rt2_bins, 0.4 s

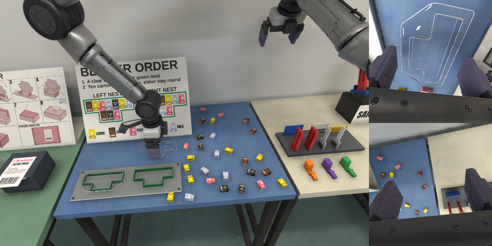R 269 -135 324, 37 0 -93, 0 -100 0, 94. L 103 311 35, 0 1 -100, 100 -7 0, 91. Base. Camera -456 207 576, 78 0 -63, -6 -100 -6

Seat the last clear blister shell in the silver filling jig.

0 128 128 128 128 128 128 0 125 128 122 128 128 128 7 128 128 128
